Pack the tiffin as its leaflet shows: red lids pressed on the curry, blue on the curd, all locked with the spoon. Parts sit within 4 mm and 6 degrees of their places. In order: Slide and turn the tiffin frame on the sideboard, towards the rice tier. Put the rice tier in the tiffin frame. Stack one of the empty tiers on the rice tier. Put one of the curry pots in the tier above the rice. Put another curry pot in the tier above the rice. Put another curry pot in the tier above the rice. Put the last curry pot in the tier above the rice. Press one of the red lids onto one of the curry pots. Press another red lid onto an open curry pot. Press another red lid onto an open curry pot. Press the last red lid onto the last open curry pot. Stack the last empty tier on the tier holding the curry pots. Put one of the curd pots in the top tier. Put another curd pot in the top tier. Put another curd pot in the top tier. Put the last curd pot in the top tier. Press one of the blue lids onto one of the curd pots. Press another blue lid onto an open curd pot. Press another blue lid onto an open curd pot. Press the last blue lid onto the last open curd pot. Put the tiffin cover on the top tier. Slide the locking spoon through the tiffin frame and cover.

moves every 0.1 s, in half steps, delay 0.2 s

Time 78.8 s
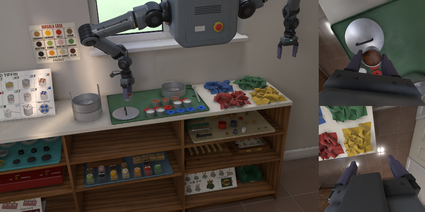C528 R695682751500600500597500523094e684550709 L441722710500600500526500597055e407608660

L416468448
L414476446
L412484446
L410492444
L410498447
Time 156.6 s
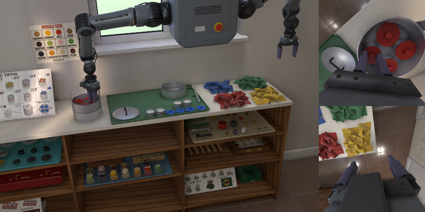C528 R695682751500600500597500523094e684551709 L391723701497600496416500555028e406597657

L528454477500504500500
L548474463499510498496
L569492459499512498500e510480458
L586500463502514499500
L596506491502516499500
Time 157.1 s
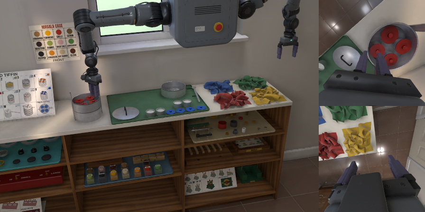C528 R694682751500600500597500523094e684551709 L397712696497600496418500558028e408589647

L597510521500516497500
L595510543500516497500
L592510552500516500500
L591512554500516500500
L591512554500514497500
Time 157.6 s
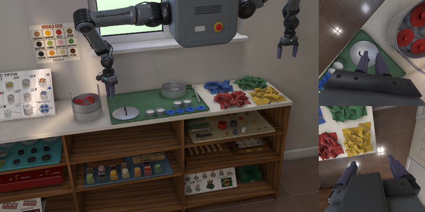C528 R695682751500600500597500523094e684551709 L422713696498600497428501569024e407591648

L591512554500514497500
L590510556500516500500
L591510554500516500500e507552597
L591512554502516499500e516548601
L590512556502516499500
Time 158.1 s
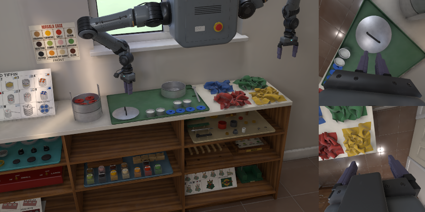C528 R694682751500600500597500523094e684551709 L447716711498600497439501579024e406605669

L591510554500516500500
L591510554500516500500
L590510556502516499500
L591512554500514497500e557536595
L590512553499514498500
